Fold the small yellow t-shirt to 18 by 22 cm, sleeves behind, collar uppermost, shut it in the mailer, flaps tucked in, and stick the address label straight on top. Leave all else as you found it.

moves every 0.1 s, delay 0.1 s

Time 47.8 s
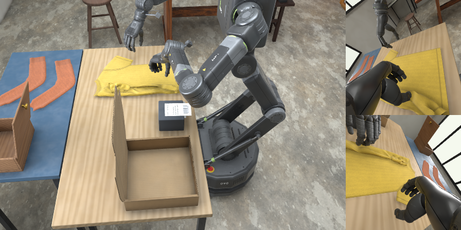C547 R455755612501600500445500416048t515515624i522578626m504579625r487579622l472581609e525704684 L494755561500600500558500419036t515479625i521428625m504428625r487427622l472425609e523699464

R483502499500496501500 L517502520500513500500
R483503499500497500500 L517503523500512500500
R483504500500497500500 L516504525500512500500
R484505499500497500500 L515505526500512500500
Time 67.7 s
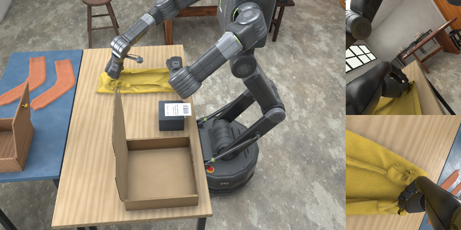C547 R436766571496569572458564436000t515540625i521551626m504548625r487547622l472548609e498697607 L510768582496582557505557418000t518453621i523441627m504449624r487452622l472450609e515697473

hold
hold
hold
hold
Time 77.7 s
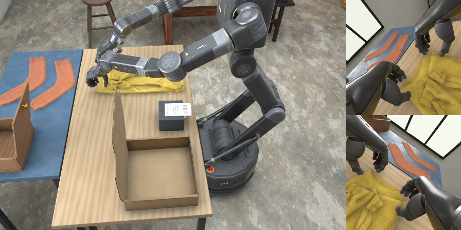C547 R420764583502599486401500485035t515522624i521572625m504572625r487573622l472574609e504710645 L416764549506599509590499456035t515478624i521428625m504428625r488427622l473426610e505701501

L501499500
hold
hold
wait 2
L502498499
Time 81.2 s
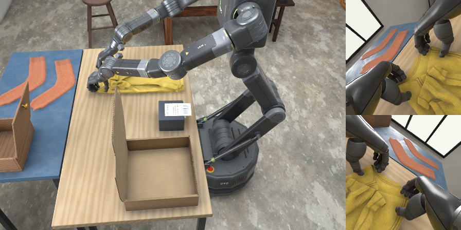C547 R420772583502599486401500485035t515522625i521572625m504571626r487573622l472574609e505713641 L416772549505599509590500456035t515478625i521428625m504428625r488427622l473426610e505703506

Rt500507500i500495500r500495500l500495500 Lt500493499i500505500m500504500r500506500l500504500
Rt500507499i500494500m500494500r500494500l500495500 Lt500493499i500505500m500504500r500506500l500505500
R501503501t500507499m500494500l500495500 L501503500t500493499i500505500m500504500r500506500l500505500
Rt500507499i500494500m500494500r500494500l500495500 Li500505500m500505500r500506500l500506500
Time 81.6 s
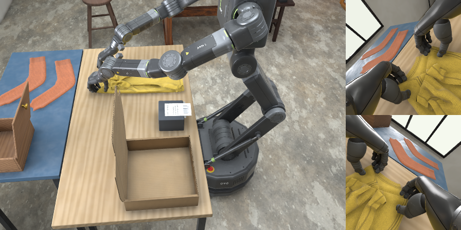C547 R420772583502599486401500485021t515528625i521565626m504563626r487565622l472567609e505713641 L416772549505599509590500456024t516473625i521435625m504433625r488436622l472432610e505703506

Ri500494500m500494500r500494500l500495500 Li500505500m500505500r500506499l500506500
Rt500505500i500494500m500494500r500494500l500495500 Lt499495500i500505500m500505500r500506499l500506500
Rt500506500i500493500m500494500r500494500l501495500 Li500505500m500505500r500506500l500506500
Rt499506499i500493499m500494499r500494500l501495500 Lt499500500i500506500m500505500r500505500l500506500
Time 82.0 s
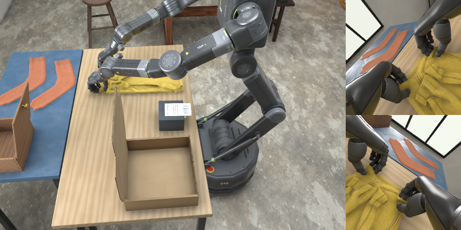C547 R420772583502599486401500485011t516531625i521559626m504556626r487558622l472561609e505713641 L416772549505599509590500456015t516470625i521442626m504439625r488443621l472440610e505703506

Rt499508499i500492499m500494499r500494500l500495500 Li500506500m500505500r500505500l500506500
Rt499508499i500493499m500494499r500494500l500495500 Li500506500m500505500r500506500l500506500
Rt499502499i500494499m500495500r501494499l500495500 L502502499i500506499m500506500r500506500l501506499
Rt500510497m500498499l500494500 Li500506499m500506500
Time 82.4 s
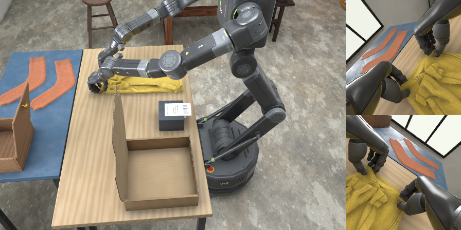C547 R420772583502599486401500485002t515534626i521551626m504551626r487551622l472554609e505713641 L416772549504599509590500456010t515471625i521448626m504444626r487449622l472448610e505703506

Rt502526490i498488495m500494496 L502503499m500506500r500503499
Rt504539482i498482491m501490494 Lm500507499l500501500
Rt505542478i498479489m501489494 Lt500489498i499503499m500503498
Lt502473492i498510496m500506496
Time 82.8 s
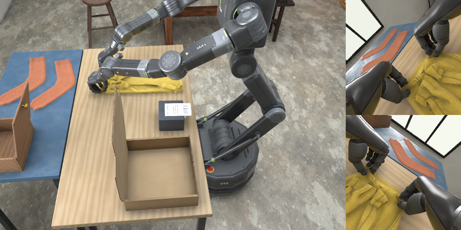C547 R420772582502599486401500485000t515537625i520551626m504550625r488548621l472549609e505713641 L416772549504599509590500456005t515472625i521454624m504450626r487453622l473451609e505704506

Lt504461483i498517491m501510494
Ri498477489 Lt505460480i499519489m501511494
Li500520489
R502504501
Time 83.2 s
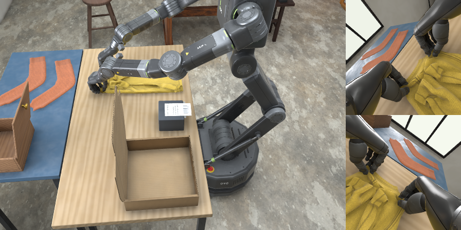C547 R420772582502599486401500485000t516539624i521551626m502549625r488548621l472549609e505713641 L416772549504599509590500456000t515465624i520453624m503452624r487453622l473451609e505704506

Rm503490495 Lm502509495
L502503500t505463481
R502503502
Rt505539478
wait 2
R502504501
hold
Ri498476488
hold
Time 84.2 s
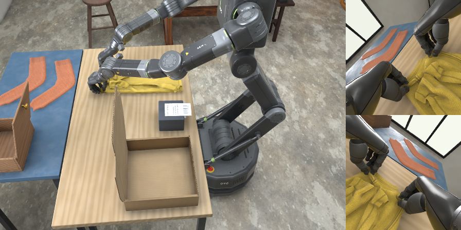C547 R420772582502599486401499485000t516539624i521551626m502548625r488547621l472549609e505713641 L416772549504599509590500456000t516464624i521452625m503453624r487453621l473451609e505704506

L502502500
hold
R502503502
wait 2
R502501502 L502500499
R503499502 L503498499
R503496502 L504494500
R504492501 L505490500m502509495
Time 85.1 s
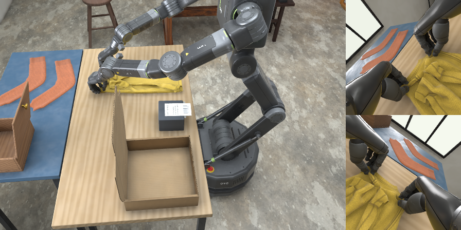C547 R420771583502599486401500485000t516539624i521551626m502548625r488547621l472549609e505713642 L417772549505599509590500456000t516463624i521451625m503454624r487453621l473451609e506704504

R506488501500500501500 L506486499500500501500m502508496
R508485501500500503500 L508483499500500503500
R511484501499500505500 L512481500499500505500
R513483500499500506500 L516480500499500506500
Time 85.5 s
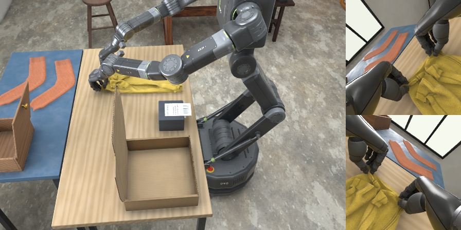C547 R422767583499599486401497485000t516539624i521551626m502548625r488547621l472549609e507713647 L419766549502600509590502456000t516463623i521451625m503455624r487453621l473451609e508704495

R516482500500500507500 L519480500500500507500
R518482500500500507500 L521480500500500507500
R520483500499500507500i498476488 L523481501500500507500
R520484501499500507500 L523480501500500507500
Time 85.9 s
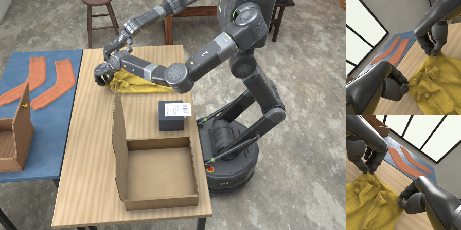C547 R428761583491598485402488485000t516539624i521551626m502548625r488547621l472549609e510715652 L425759549493599508589510456000t516463623i521451625m503455624r487453621l473451609e511705486

R521484500499500507500 L524481501499500507500e513500479
R521484500500500507500 L523482500499500507500
R520484500500500507500 L523483500500500507500
R520485500500500507500e509503512 L522484500500500507500
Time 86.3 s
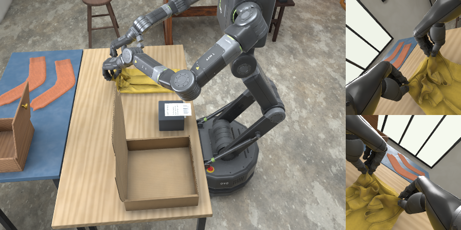C547 R436753583479597485404477485000t516539624i521551626m502548625r488547621l472549609e517718659 L435751549481598507587520456000t516463623i521451625m503455624r487453621l473451609e519706475

R520486501499500507500e509503512 L522484501500500507500
R520486500499500507500e510504511 L522485501499500507500
R520487501499500507500 L522485501499500507500
R520487500500500508500 L522485500499500507500
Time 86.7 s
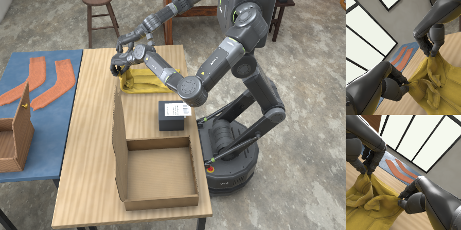C547 R444748583469594484407467486000t516539624i521551626m502548625r488547621l472549609e521720664 L444745550471595507585529456000t516463623i521451625m503455624r487453621l473451609e524708470

R520488501500500507500 L523486500500501507500
R521488500500499507500 L523487500500501507500
R519489500500500507500 L520489501499500506500
R517491501500500506500 L518490501499500506500
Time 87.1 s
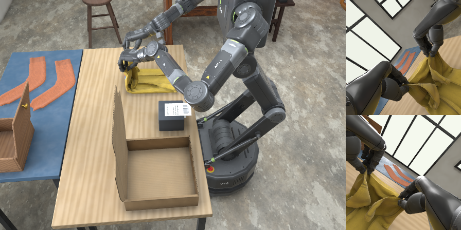C547 R452743583460590483411457485000t516539624i521551626m502548625r488547621l472549609e526722667 L452739549462592507581537455000t516463623i521451625m503455624r487453621l473451609e530710466

R514492501499500505500 L516491501500500505500
R512494501499500504500 L513493500500500504500
R509495500500500503500 L510495500500500503500
R507496500500500502500 L507496500499500502500
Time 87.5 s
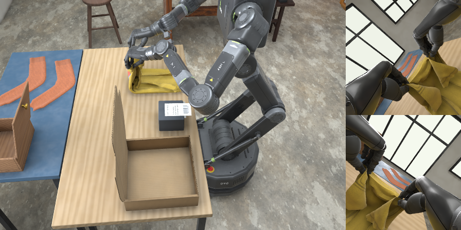C547 R457740583454587483414451486000t516539624i521551626m502548625r488547621l472549609e529724668 L458736550455589506578542455000t516463623i521451625m503455624r487453621l473451609e533712464

R504498500
L502499501
hold
R501499500
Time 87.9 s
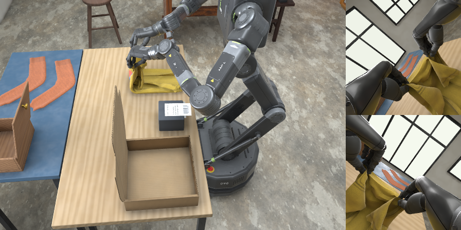C547 R458739583453586483414450486000t516539624i521551626m502548625r488547621l472549609e530724668 L459735550454589506578543454000t516463623i521451625m503455624r487453621l473451609e533712464

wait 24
R500499500 L500499500
R498499500 L498499499 B499500500
R497499500 L497499499 B497500500
R496499500 L496499500e498497500 B495500500
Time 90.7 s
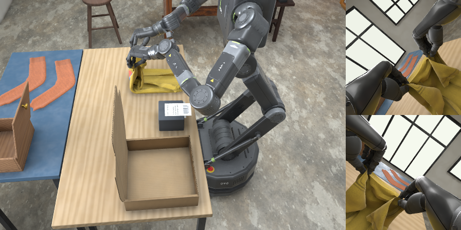C547 R458739583453586483414450486000t516539624i521551626m502548625r488547621l472549609e530724668 L459735550455589506578543454000t516463623i521451625m503455624r487453621l473451609e533712464

R495498500 L495499500e497497501 B493500500
R493498500 L493498500e496497501 B492500500
R491499499 L492499499e496498501 B491500500
R490499499 L490499499e495498502 B489500500
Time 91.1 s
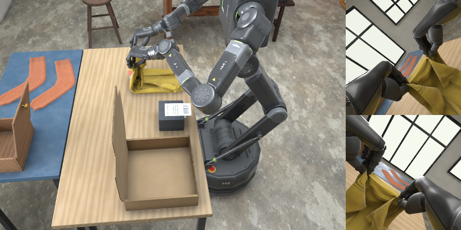C547 R458739583453586483414450486000t516539624i521551626m502548625r488547621l472549609e532723667 L459735550454589506578543454000t516463623i521451625m503455624r487453621l473451609e535711465

R489499499 L488499499e495498502 B488500500
R488498499 L488498499500500501500e494498503 B487500500
R486498499e491495497 L487498499e494497503 B487500500
R486499499 L486499499 B486500500
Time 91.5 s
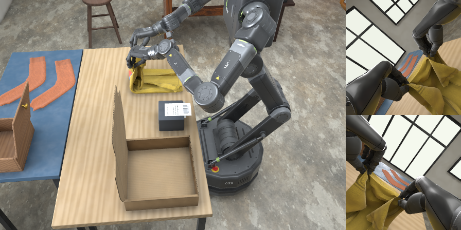C547 R458739583453586483414450486000t516539624i521551626m502548625r488547621l472549609e535722666 L459735550454589506578543454000t516463623i521451625m503455624r487453621l473451609e539710467

R485499500 L484499499 B485500500
R485499499 L484499500 B484500500
R484498499 L485498499 B484500500
R484499499 L484498499 B483500501
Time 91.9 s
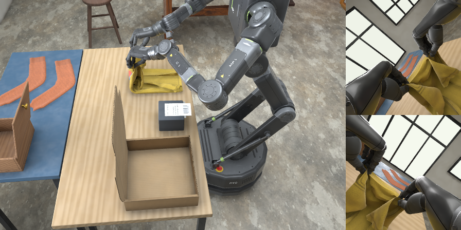C547 R458739583453586483414450486000t516539624i521551626m502548625r488547621l472549609e538721665 L459736550454589506578543454000t516463623i521451625m503455624r487453621l473451609e543709469

R484499499 L484498499 B483500501
R484498499 L484499499 B484500500
R484498499 L484499498 B485500500
R483499500 L483499499 B484500500
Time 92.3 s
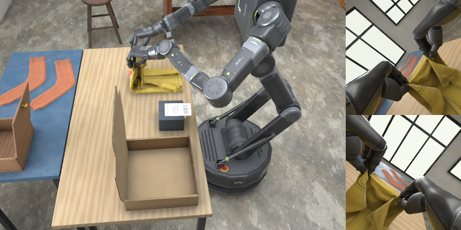C547 R458739583453586483414450486000t516539624i521551626m502548625r488547621l472549609e542720662 L459735549454589506578543454000t516463623i521451625m503455624r487453621l473451609e547707472

R485499500e491494496 L485498499 B485500500
R487499499 L487499499 B485500500
R487499499 L487499499 B486500500
R488498499 L488498499 B487500500
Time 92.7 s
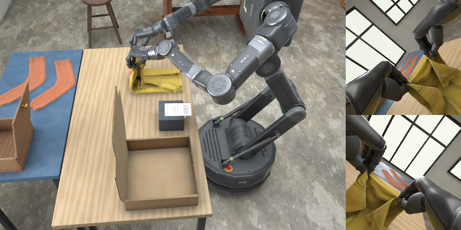C547 R458740583453586483414450486000t516539624i521551626m502548625r488547621l472549609e546718661 L459736549454589506578543454000t516463623i521451625m503455624r487453621l473451609e550706475

R488498499 L488499499 B488500500
R489499499 L489499499 B490500500
R491499500 L491499500e495495503 B491500500
R493499500 L493498500 B492500500
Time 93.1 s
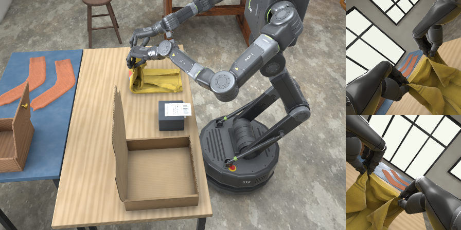C547 R458739583453586483414450486000t516539624i521551626m502548625r488547621l472549609e548717659 L459735549454589506578543454000t516463623i521451625m503455624r487453621l473451609e553705477

R494498500 L494499500 B493500500
R496498500 L496498499 B495500500
R497499500 L497499499 B496500500
R498499500
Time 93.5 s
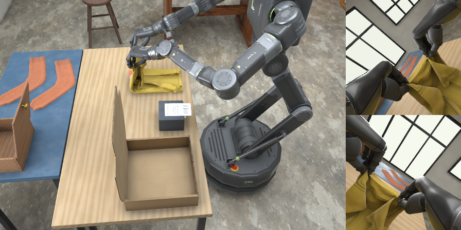C547 R458739583453586483414450486000t516539624i521551626m502548625r488547621l472549609e550716658 L459735549454589506578543454000t516463623i521451625m503455624r487453621l473451609e554704478

L500499500
hold
hold
hold
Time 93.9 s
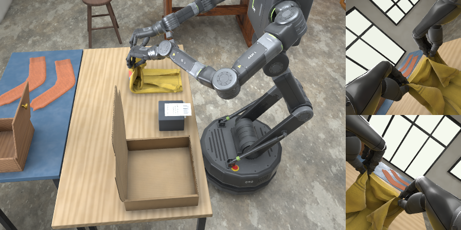C547 R458739583453586483414450486000t516539624i521551626m502548625r488547621l472549609e550716658 L459736549454589506578543454000t516463623i521451625m503455624r487453621l473451609e554704478

hold
hold
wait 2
R503499500500500501500 L504499500500500501500
R507500500500500502500 L508500500500500502500
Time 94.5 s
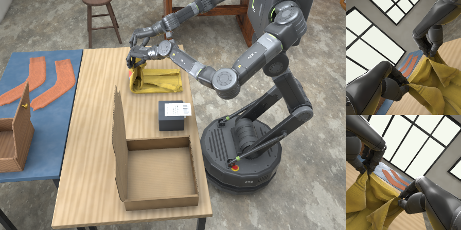C547 R458739583452586483415450486000t516539624i521551626m502548625r488547621l472549609e550716658 L459735549454588506578544454000t516463623i521451625m503455624r487453621l473451609e554704478

R511501500500500504500 L512501500500500504500
R514502500499500505500 L515502501500500505500
R518503500499500506500 L519504501500500506500
R520504500500500507500 L522506501500500507500
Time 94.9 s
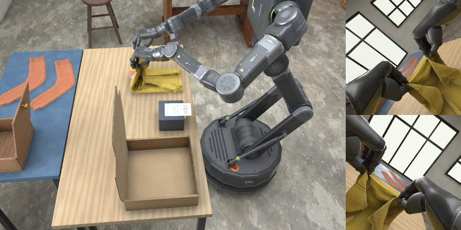C547 R463740583447583482418444486000t516539624i521552626m502548625r488547621l472549609e555720660 L465737550448585506575548454000t516463623i521451625m503455624r487453621l473451609e559709476

R522505500500500508500 L523507500499500508500
R521506500499500508500 L523507500499500507500
R521507500499500508500e520513505 L523507501500500507500
R520508500499500508500 L523509501500500508500
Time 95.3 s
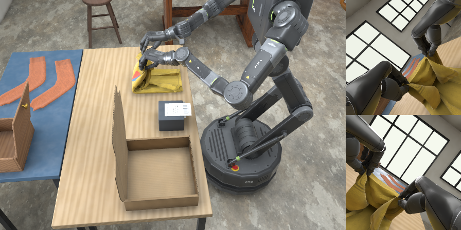C547 R471743583438576482425436486000t516540624i521552626m502548625r488547621l472549609e563726661 L474740549440579505569556454000t516463623i521451625m503455624r487453621l473451609e569717474

R520509501500500507500 L522510500500500508500
R520509501500500506500 L522511500499499507500e524517500
R520509500499500507500 L522512501499500506500
R520511500499500507500 L521512501500500507500
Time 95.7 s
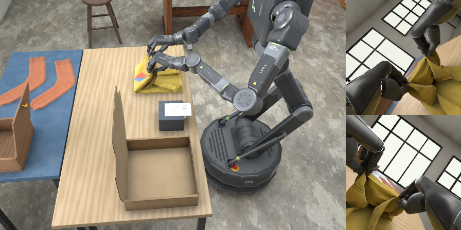C547 R479746583431570481431428487000t516540624i521552626m502548625r488547621l472549609e572732662 L482744550432573505563562454000t516463623i521451625m503455624r487453621l473451609e579725474

R519512500500500507500 L520513500500500507500
R517512501500500506500 L520514501499500506500
R515512501499500505500 L517514501499500505500
R513510501499500505500 L514512501500500505500
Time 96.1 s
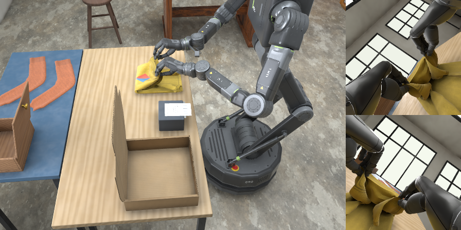C547 R486751583425563481438423487000t516540624i521552626m502548625r488547621l472549609e580736662 L490750550426567504558567453000t516463623i521451625m503455624r487453621l473451609e590731476

R510507500500500504500 L510509501500500504500
R506505500500500503500 L507506501
R503503500 L503503500500500501500
hold
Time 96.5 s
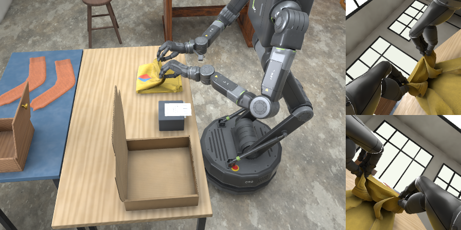C547 R489754583422560480441420487000t516540624i521552626m502548625r488547621l472549609e584737661 L493753550423564504555569453000t516463623i521451625m503455624r487453621l473451609e596735478

hold
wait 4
R499499501 L500500500
hold
hold
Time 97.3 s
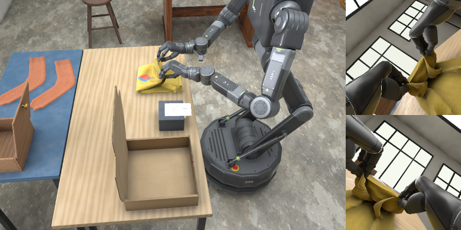C547 R488754583422560480441420487000t516540624i521552626m502548625r488547621l472549609e584737661 L493753550423564504555569453000t516463623i521451625m503455624r487453621l473451609e596735478

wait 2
R502501500500500501500 L502500500500500501500
R505502500 L506502500500500502500
R507504501500500503500 L510504501500499503500e513505504
R509505501499500504500 L513506501500499504500
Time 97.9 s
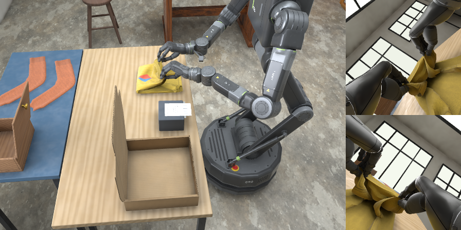C547 R490755583421558480443419487000t516540624i521552626m502548625r488547621l472549609e585737661 L495754550422562504553571453000t516463623i521451625m503455624r487453621l473451609e599736479

R510508501499500504500 L514507500500500505500
R510507501500500505500 L515509500499500505500
R509508501500500505500 L514509500499500505500
R509509501500500504500 L513509501500500504500
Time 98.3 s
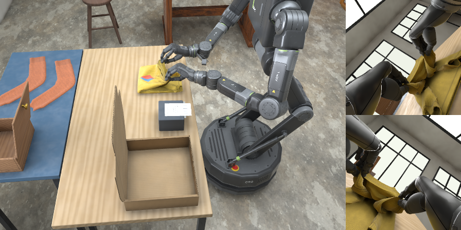C547 R494758583417553480449415488000t516540624i521552626m502548625r488547621l472549609e588738661 L501757550418556503548574453000t516463623i521451625m503455624r487453621l473451609e608739482

R508509500499500503500 L511509500500500504500
R507509500500500503500 L511510500500500503500
R506509500500500503500 L509511500500500503500
R505508501500500503500 L508510500
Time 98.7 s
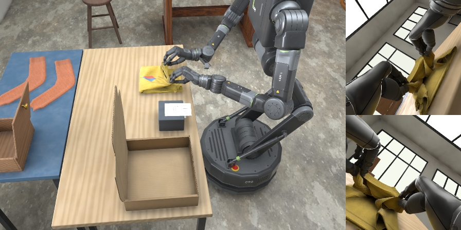C547 R497761583415549480453413488000t516540624i521552626m502548625r488547621l472549609e589739661 L505761550415552504545576453000t516463623i521451625m503455624r487453621l473451609e612740483

R504507500 L506507500500500502500
R502505500 L504505500
R501503500
hold
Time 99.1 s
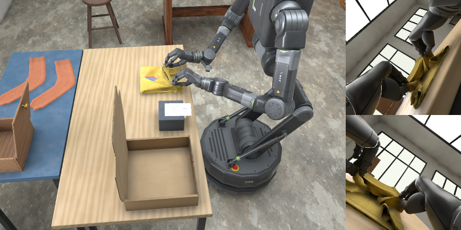C547 R498764583414548480454412488000t516540624i521552626m502548625r488547621l472549609e590739660 L507763550414551504543577453000t516463623i521451625m503455624r487453621l473451609e613739482

L500500500
hold
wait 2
R501499501499501505500 L500499500499500504500
R502498502499501509500 L501498499499500508500
